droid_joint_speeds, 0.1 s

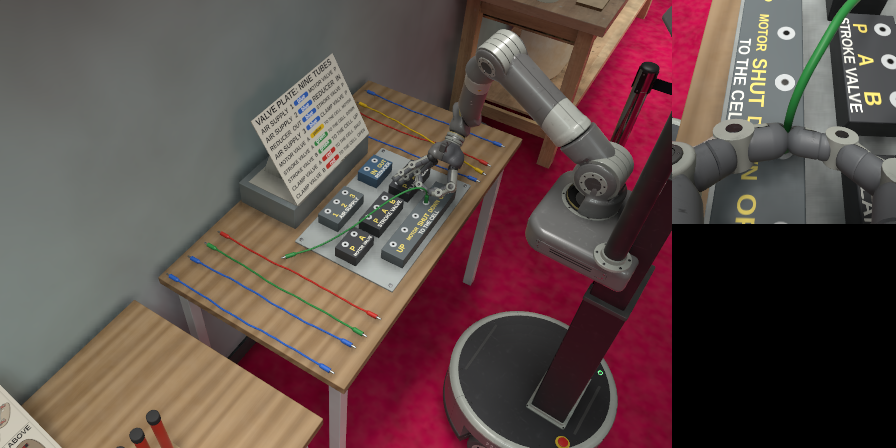R joints 0 55 -24 110 43 90 -105, 508 43 930, -5 78 -62, 100 6 1, 0, tips 0 -9 158, 30 108 169, 0 12 159, -30 108 169. Torso joints 864. Base. Camera -118 1347 2344, 41 -54 -74, -79 -61 0

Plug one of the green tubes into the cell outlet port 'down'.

[0.01, 0.05, 0.02, -0.03, 0.02, -0.01, -0.01, 1.00, 0.000, 0.011, -0.010, 0.000, -0.009, 0.010, 0.000, 0.000, 0.000, 0.000, -0.014, 0.004, 0.000, 0.000, 0.000, 0.00]
